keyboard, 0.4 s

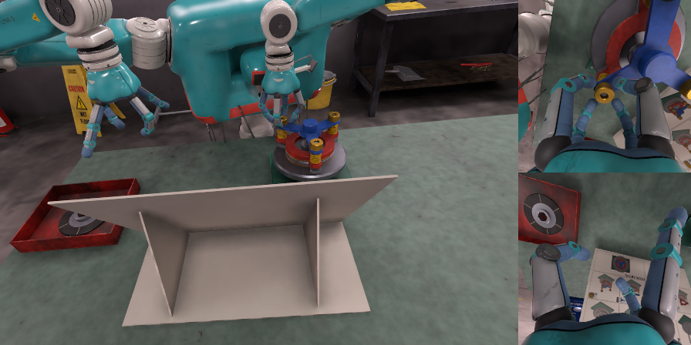R -266 266 465, 0 100 0, 88 0 -48, 53, tips 0 -33 113, 92 0 112, 0 33 114, -96 0 108. L 26 345 608, 0 100 1, 96 0 -27, 36, tips 0 25 123, 25 0 123, 0 -25 123, -25 0 123. Base. Camera 490, -6 64 76, 100 9 0

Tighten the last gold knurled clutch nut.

L> w1 e4 x16 thumb 0 -9 0 index -8 0 0 middle 0 8 0 ring 9 0 0
